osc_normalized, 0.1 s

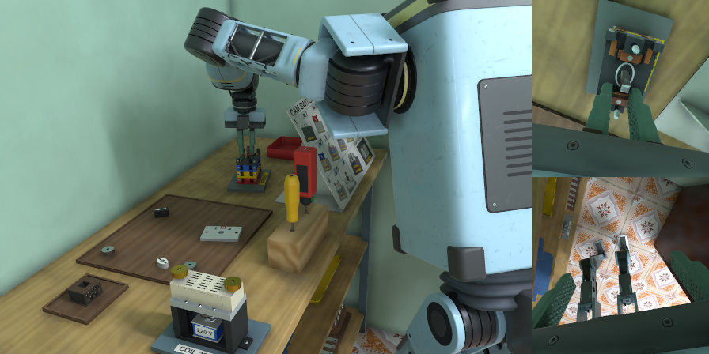R 330 -157 301, 0 0 -100, 0 -100 0, 110. L 547 385 110, 1 2 -100, -31 -95 -2, 19. Base. Camera -723 545 572, 91 -15 -39, -18 -98 -4

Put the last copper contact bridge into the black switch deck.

[0.000, 0.000, 0.000, 0.000, 0.000, 0.000, -1.00, -0.005, 0.003, -0.013, 0.000, 0.000, 0.000, 0.71, 0.000, 0.000, 0.000]
